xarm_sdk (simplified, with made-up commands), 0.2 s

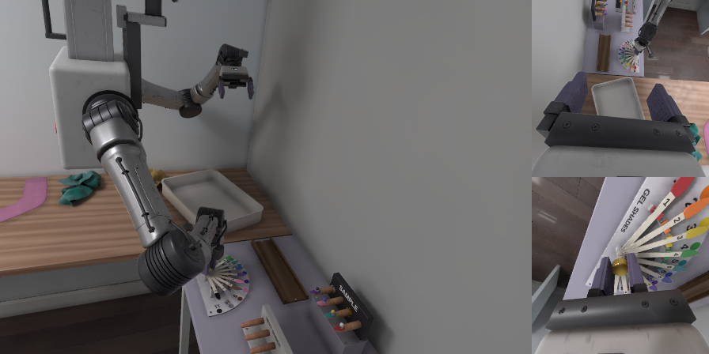R 287 -290 859, 0 0 -100, 75 67 0, 23. L 453 83 1306, -4 -80 -60, -100 8 -4, 94. Base. Camera 49 -1103 1614, 39 81 -45, 92 -36 14
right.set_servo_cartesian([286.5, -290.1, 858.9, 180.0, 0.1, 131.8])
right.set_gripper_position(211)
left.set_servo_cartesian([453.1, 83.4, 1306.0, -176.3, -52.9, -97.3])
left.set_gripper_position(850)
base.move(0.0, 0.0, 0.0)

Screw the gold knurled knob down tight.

right.set_servo_cartesian([286.5, -290.1, 858.9, 180.0, 0.1, 117.6])
right.set_gripper_position(3)
left.set_servo_cartesian([453.2, 83.4, 1306.1, -176.3, -52.9, -97.3])
